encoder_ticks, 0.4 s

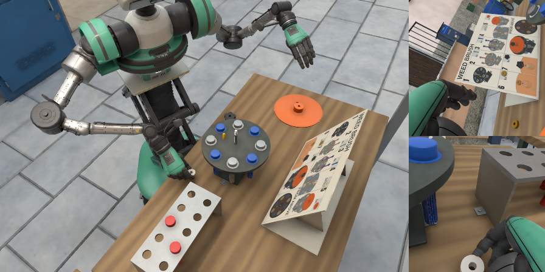R joints 63 60 -87 121 20 -51 108, 482 -118 31, 12 44 -89, 96 -26 0, 14, tips 15 26 124, 15 67 125, 7 43 69, -10 40 62, -21 40 56. L joints -7 40 51 127 72 -77 -39, 419 450 253, 47 17 -87, -80 51 -33, 96, tips 15 12 123, 21 -106 124, 4 -106 125, -13 -107 122, -28 -104 102. Torso joints 243. Base. Camera 1066 -374 966, -57 32 -76, 54 84 -5
2767,2735,1063,3423,2271,1468,3274,14,15,26,124,15,67,125,7,43,69,-10,40,62,-21,40,56,1967,2499,2629,3494,2869,1175,1603,96,15,12,123,21,-106,124,4,-106,125,-13,-107,122,-28,-104,102,243,0,0,2048

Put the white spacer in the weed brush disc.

2914,2805,1097,3476,2569,1496,3019,0,16,31,123,16,62,124,7,44,65,-10,41,59,-21,40,53,1967,2498,2629,3493,2869,1176,1602,96,15,12,123,21,-106,124,4,-106,125,-13,-107,122,-28,-104,102,243,0,0,2048
